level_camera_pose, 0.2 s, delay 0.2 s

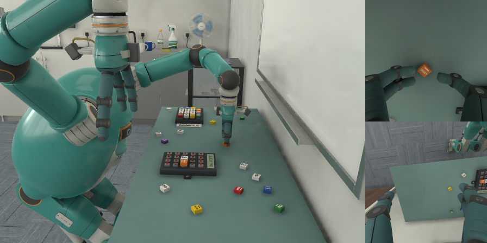R -119 195 553, 0 100 0, 12 0 99, 126, tips 0 -75 146, 12 74 147, -12 74 147. L 168 489 1116, 0 100 1, -13 1 -99, 38, tips 0 28 129, 12 -27 131, -12 -27 130. Base. Camera 512, 0 35 94, 100 0 0
R470549388500600500512500599126t500500500i500500500m500500500 L542622529500600501487501401038t500500500i500500500m500500500 B500500500

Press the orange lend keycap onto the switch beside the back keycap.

L542626529500600501489501401024t500494500i500509500m500509500
